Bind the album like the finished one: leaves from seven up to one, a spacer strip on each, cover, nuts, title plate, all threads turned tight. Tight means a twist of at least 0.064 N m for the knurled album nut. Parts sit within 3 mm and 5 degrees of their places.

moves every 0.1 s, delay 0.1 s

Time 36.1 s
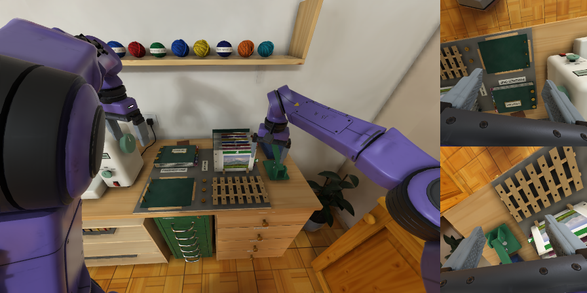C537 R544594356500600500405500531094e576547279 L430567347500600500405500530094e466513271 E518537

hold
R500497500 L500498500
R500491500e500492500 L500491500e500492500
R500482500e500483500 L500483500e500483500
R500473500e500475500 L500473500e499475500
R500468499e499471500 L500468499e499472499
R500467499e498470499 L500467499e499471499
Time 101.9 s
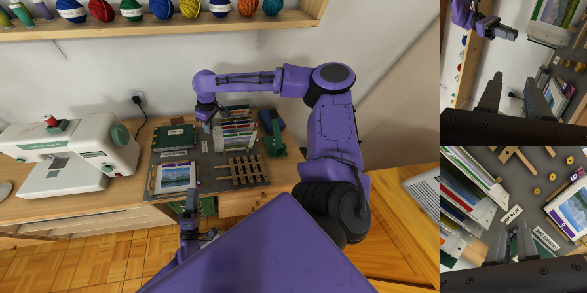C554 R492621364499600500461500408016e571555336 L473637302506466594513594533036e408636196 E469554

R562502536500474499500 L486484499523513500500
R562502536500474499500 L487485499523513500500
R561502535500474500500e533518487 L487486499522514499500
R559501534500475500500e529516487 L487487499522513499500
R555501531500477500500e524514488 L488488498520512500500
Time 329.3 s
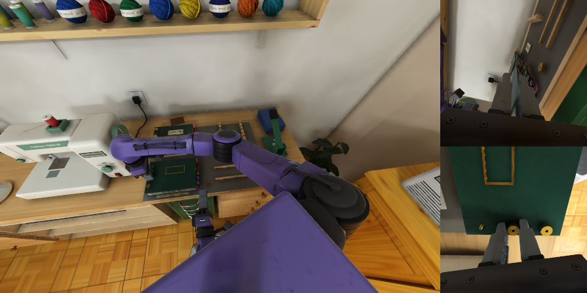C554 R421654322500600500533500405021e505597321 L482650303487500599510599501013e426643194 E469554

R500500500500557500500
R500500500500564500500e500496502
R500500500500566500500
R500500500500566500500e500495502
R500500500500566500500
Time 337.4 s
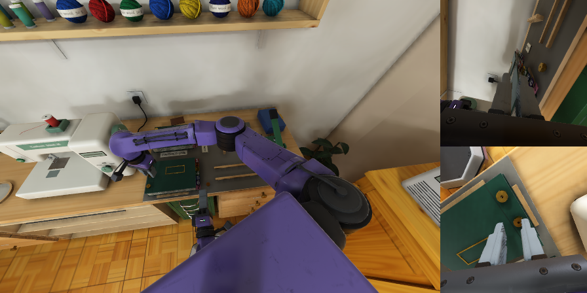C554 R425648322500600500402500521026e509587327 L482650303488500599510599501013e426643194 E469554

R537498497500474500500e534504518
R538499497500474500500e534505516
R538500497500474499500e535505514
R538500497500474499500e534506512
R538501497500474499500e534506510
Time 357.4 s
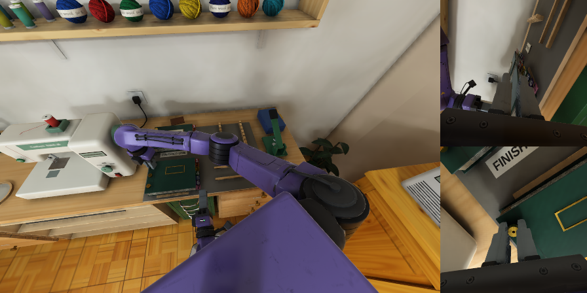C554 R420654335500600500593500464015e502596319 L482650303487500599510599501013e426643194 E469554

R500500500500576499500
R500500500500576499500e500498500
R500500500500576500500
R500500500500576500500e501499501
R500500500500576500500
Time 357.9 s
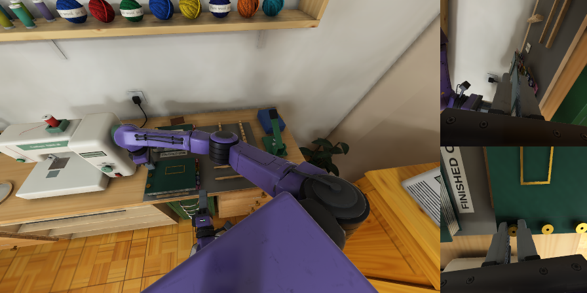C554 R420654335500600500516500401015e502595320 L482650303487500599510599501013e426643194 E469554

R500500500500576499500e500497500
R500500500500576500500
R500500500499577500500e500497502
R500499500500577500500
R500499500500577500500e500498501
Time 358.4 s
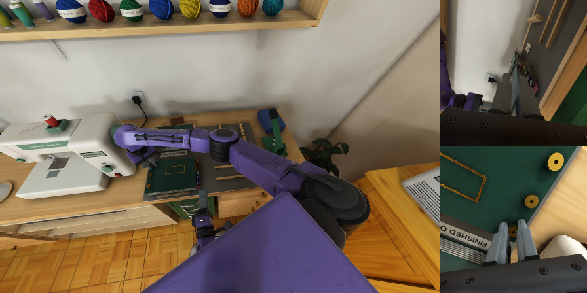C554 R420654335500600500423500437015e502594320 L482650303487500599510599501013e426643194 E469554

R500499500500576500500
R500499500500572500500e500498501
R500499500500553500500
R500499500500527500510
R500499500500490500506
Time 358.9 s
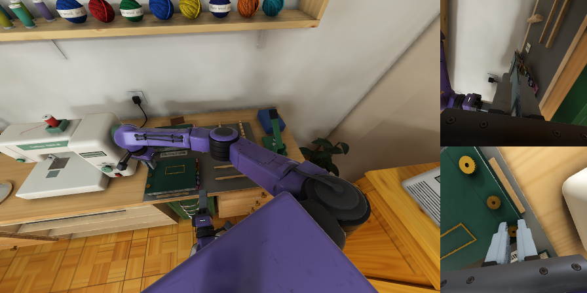C554 R420654335500600500404500530015e503593321 L482650303487500599510599501013e426643193 E469554

R501500500500459500500e500504499
R501501500500438500500
R500501500499429500500e500505497
R500500500500425500500
R500500500500424500500e499505497
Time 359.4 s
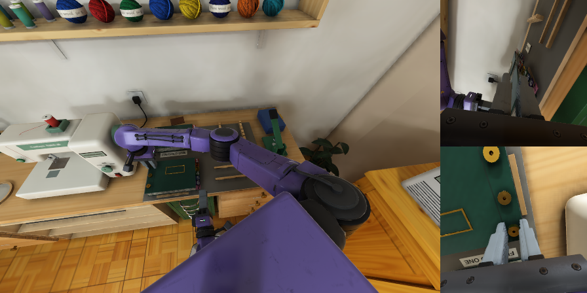C554 R420654335500600500401500484021e503593321 L482650303487500599510599501013e426643193 E469554

R500500500500424500500
R500500499500424500500e499505497
R500500500500424500500
R500500500500424501500e500506498
R500500500500424500500
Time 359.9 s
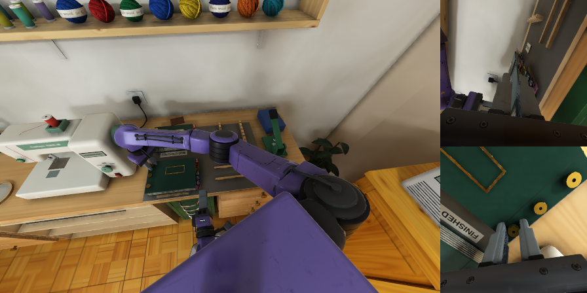C554 R420654334500600500464500407021e502595320 L482650303487500599510599501013e426643194 E469554

R500500500500424500500
R500500500500424500500e500502498
R500500500500424501500
R500500500500423501500e501506498
R500500500500423501500
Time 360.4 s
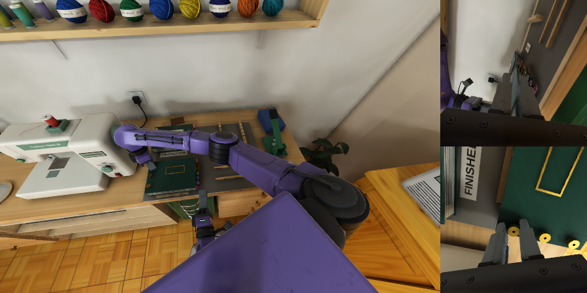C554 R420654335500600500563500422021e502596319 L482650303487500599510599501013e426643194 E469554

R500500500500424500500e500504497
R500500500501428500500
R500500500501447500500
R500500500500469500500
hold
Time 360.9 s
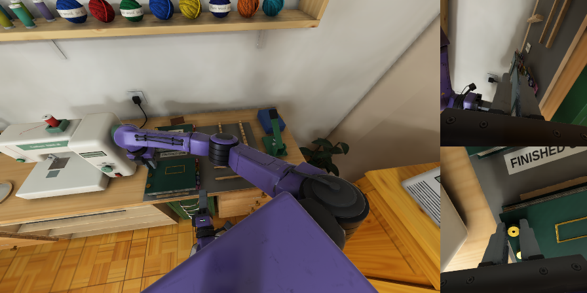C554 R420654334500600500600500510021e502597319 L482650303487500599510599501013e426643194 E469554

hold
hold
hold
R501499500500524500488e501502500
R501499500500547500500
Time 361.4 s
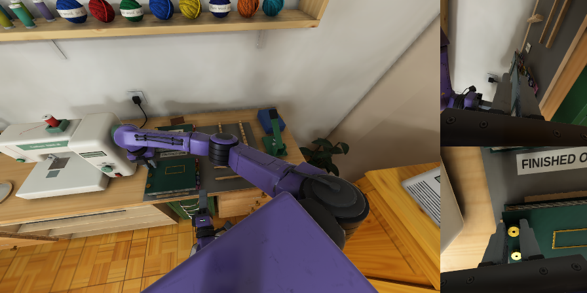C554 R420654334500600500598500521021e502597319 L482650303487500599510599501013e426643194 E469554

R500500500500565500500e501499501
R500500500500572500500
R500500500500575500493e500499501
R500500500500576499500
R500500500500576499500e500499499
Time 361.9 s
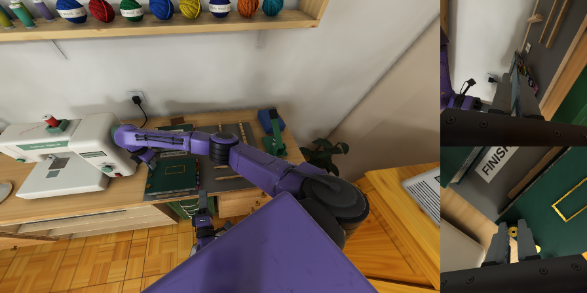C554 R420654335500600500584500446016e502596319 L482650303487500599510599501013e426643194 E469554

R501500500500576499500
R501500500500576500500e501499502
R501499500500577500500
R501499500500577500500e500499502
R500499500500576499500
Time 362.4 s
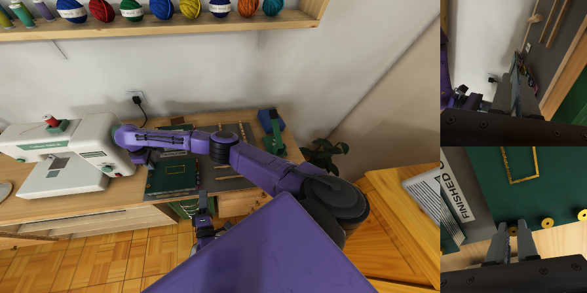C554 R420654335500600500495500400016e503595320 L482650303487500599510599501013e426643194 E469554

R500499500500576499500e499497499
R500499500500576500500
R500499500500576500500e501497502
R500499500500576500500
R500499500500577500500e501497502
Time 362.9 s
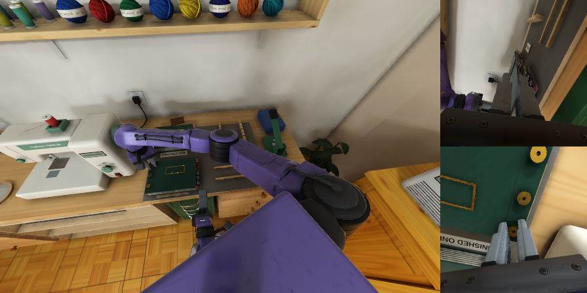C554 R420654335500600500411500454016e502594320 L482650303487500599510599501013e426643193 E469554

R500499500500573500500
R500499500500554500500
R500499500500527500510
R500499500500490500505e500502499
R501499500500459500500
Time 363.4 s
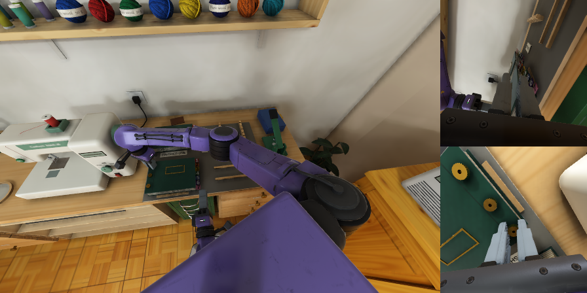C554 R420654335500600500407500537023e502592321 L482650303487500599510599501013e426643193 E469554

R501501500500438500500e500506498
R500500500500428500500
R500500500500425500500e499505497
R500500500500424500500
R500500499500424500500e500505497
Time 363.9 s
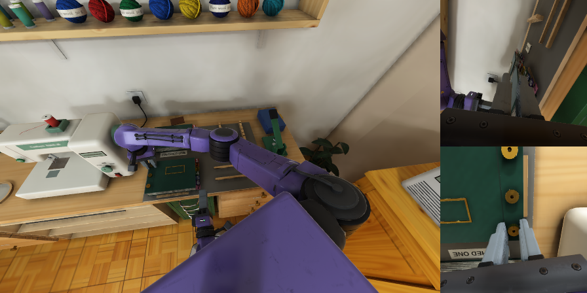C554 R420653335500600500407500464021e502593320 L482650303487500599510599501013e426643193 E469554

R500500499500424500500
R500500500500424500500e500505497
R500500500500424501500
R500500500500424500500e499505497
R500500500500424500500
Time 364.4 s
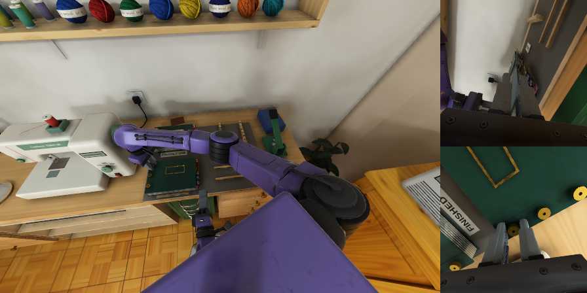C554 R420654335500600500484500401021e502595320 L482650303487500599510599501013e426643194 E469554

R500500500500424500500e499504497
R500500500500424500500
R500500500500423501500e501504499
R500500500500423501500
R501500500500424501500e501504500
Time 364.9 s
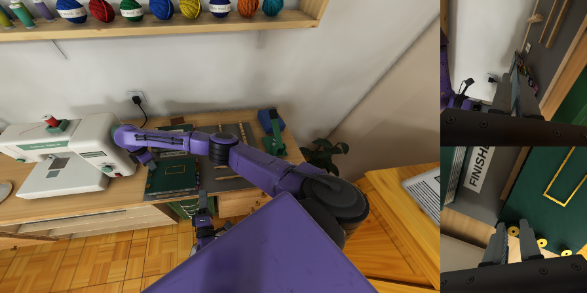C554 R420654334500600500578500437021e502596319 L482650303487500599510599501013e426643194 E469554

R501500501500428500500
R500500500500447500500
R500500500500473500488
R500500500500510500500e500502499
R500500500500542500500
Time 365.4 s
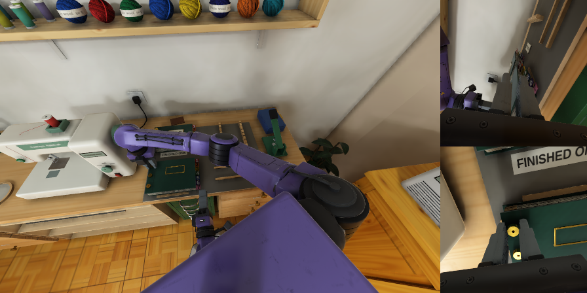C554 R420654334500600500599500516016e502597319 L482650303487500599510599501013e426643194 E469554

R500500500500563500500e500501500
R500500500500572500500
R500500500500575499500e500498500
R500500500500576499500
R500500500500576499500e500498500
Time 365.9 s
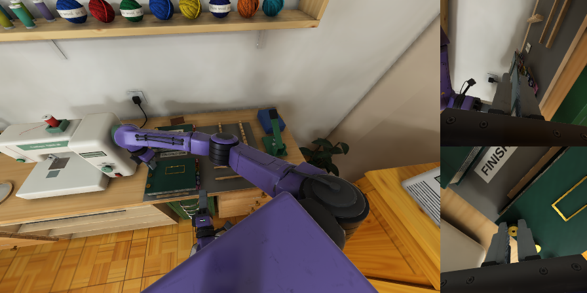C554 R420654334500600500583500445016e502597319 L482650303487500599510599501013e426643193 E469554

R501500500500576499500
R501500500500576500500e501499502
R501500500500576500500
R501500500500576500500e500499502
R501500500500576499500
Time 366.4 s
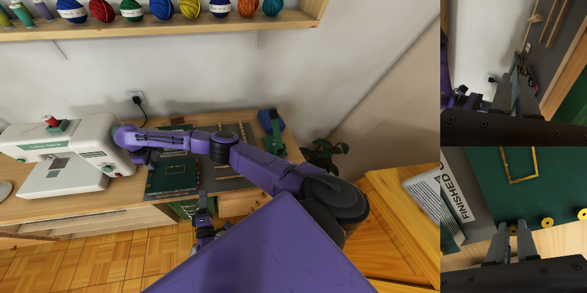C554 R420654335500600500494500400016e503596320 L482650303487500599510599501013e426643194 E469554

R501500500499576499500e499497501
R500500500499576499500
R500499500500577500500e500497501
R500499500500577500500
R500499500500577500500e501498502
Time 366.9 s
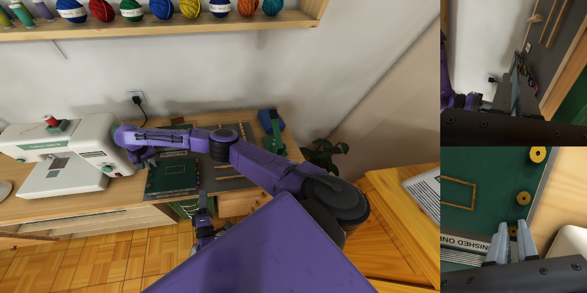C554 R420654335500600500411500455016e502594320 L482650303487500599510599501013e426643194 E469554

R500499500500572500500
R500499500500553500500
R500499500500527500510
R500499500500490500506e500502499
R500500500500459500500
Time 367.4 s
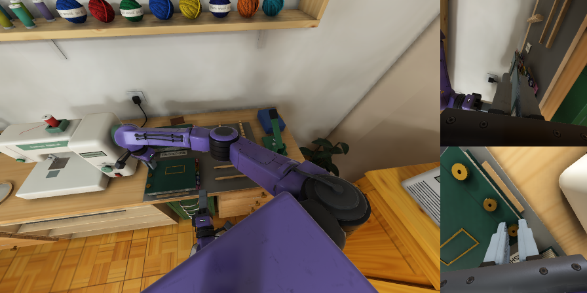C554 R420654335500600500407500537027e503592321 L482650303487500599510599501013e426643193 E469554

R500501499500438500500e500506497
R500500500500429500500
R500500500500425500500e500504497
R500500500500424500500
R500500500500424500500e500504497
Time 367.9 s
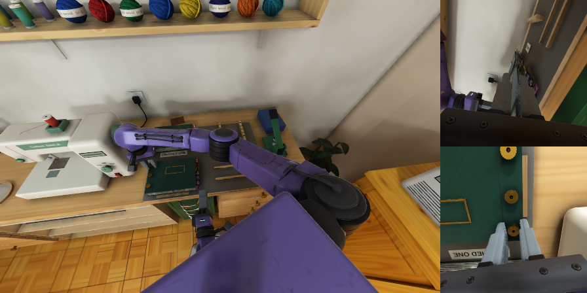C554 R420653335500600500406500465022e502594320 L482650303487500599510599501013e426643193 E469554

R501500500500424501500
R500500500500424501500e501505499
R500500500500424501500
R500500500500424500500e498505496
R500500500500424500500
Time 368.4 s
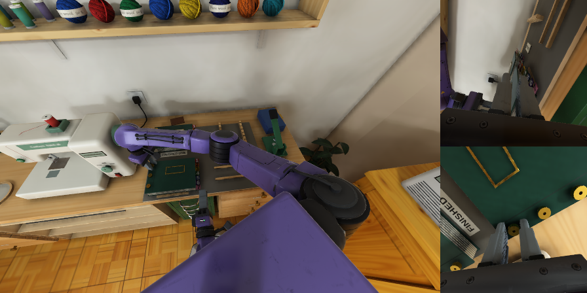C554 R420654335500600500494500400022e502595320 L482650303487500599510599501013e426643193 E469554

R500500500500424500500e500503497
R500500500501424501500
R500500500500423501500e501504499
R500500500500423501500
R500500500500424500500e500504497
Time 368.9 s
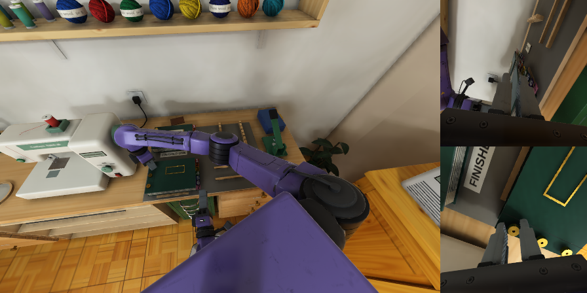C554 R420654335500600500577500436022e502596319 L482650303487500599510599501013e426643194 E469554

R500500500501428500500
R500500500501447500500
R501500500500469500500
hold
hold
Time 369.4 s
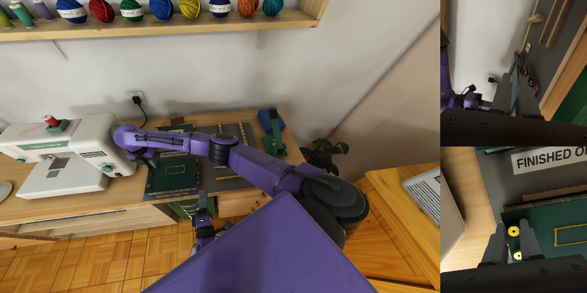C554 R420654335500600500599500516022e502597319 L482650303487500599510599501013e426643194 E469554

R500500500
hold
R500500500500504500487
R500500500500523500500e500502499
R500500500500546500500
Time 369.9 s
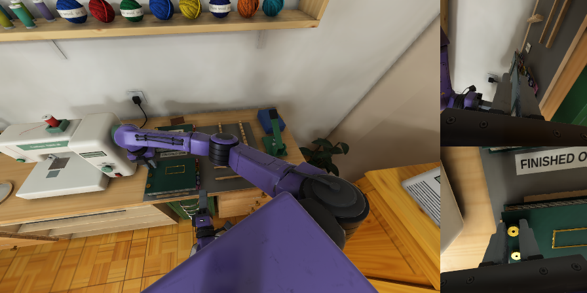C554 R420654335500600500598500519015e502597319 L482650303487500599510599501013e426643194 E469554

R500500500500564500500e500501500
R500500500500572500500
R500500500500575500500e500499501
R500500500500576499500
R500500500500576499500e500498500
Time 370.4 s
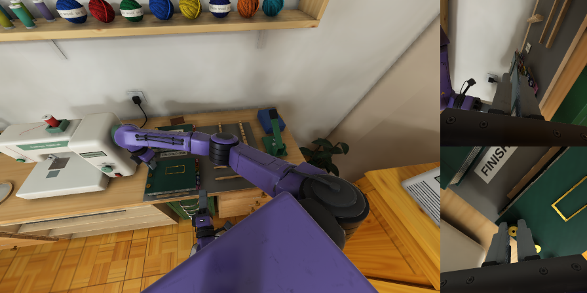C554 R420654335500600500583500445015e502597319 L482650303487500599510599501013e426643194 E469554

R500500500500576499500
R500500500500576500500e500498502
R500500500500576500500
R500499500500576500500e501498502
R500499500500576500500
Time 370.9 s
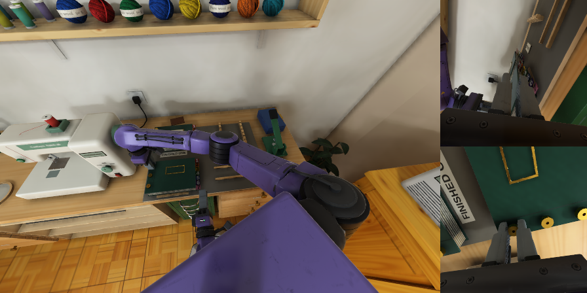C554 R420654335500600500494500400015e502595320 L482650303487500599510599501013e426643194 E469554

R500499500500576500500e500498501
R500499500500577500500
R500499500500577500500e499498501
R500499500499577500500
R500499500499576500500e501497502
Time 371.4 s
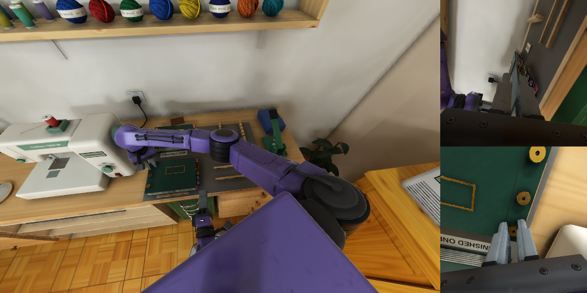C554 R420654335500600500410500456015e503594320 L482650303487500599510599501013e426643193 E469554

R500499500499572500500
R500499500500553500500
R500499500500527500510
R500499500500490500506e499502499
R500500500500459500500
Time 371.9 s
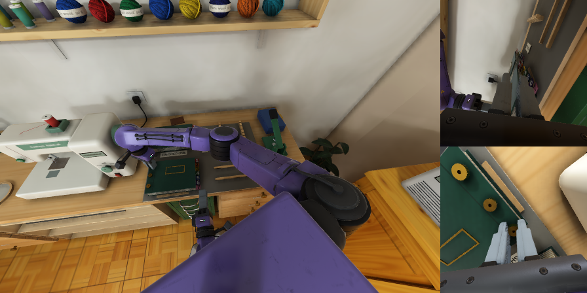C554 R420654335499600500407500537025e503592321 L482650303487500599510599501013e426643193 E469554

R500501499500438500500e499506497
R500500500500429500500
R500500500500425500500e499507496
R500500500500424500500
R500500500500424500500
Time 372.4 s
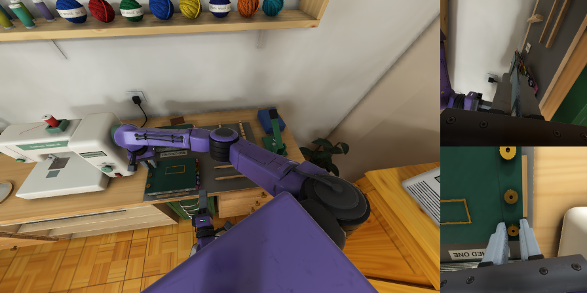C554 R420653335500600500406500465021e502594320 L482650303487500599510599501013e426643194 E469554

R500500500500424500500e500504497
R500500500500424501500
R500500500500424501500e500505498
R501500500500424500500
R501500500500424500500e500504498
